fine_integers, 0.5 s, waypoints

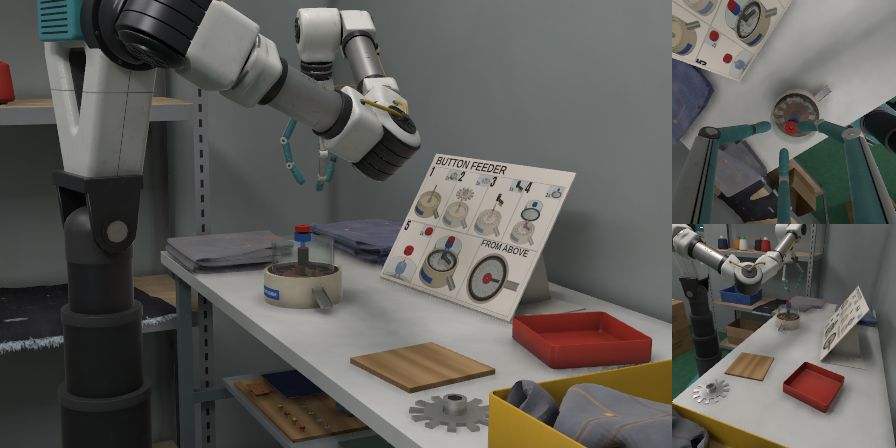R 500 122 240, 13 19 -97, -99 -9 -15, 44, tips 0 -29 199, 25 14 200, -25 14 200. Base. Camera -540 -1318 467, 59 79 -17, 80 -60 0
50010,12202,24018,-21666,19497,468,4447,0,-2919,19939,2453,1418,19974,-2456,1420,19974,0,0,0

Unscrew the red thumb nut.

49396,16025,19265,-20981,23369,-18,4505,0,-2939,19943,2486,1518,19945,-2490,1428,19981,-12,0,1
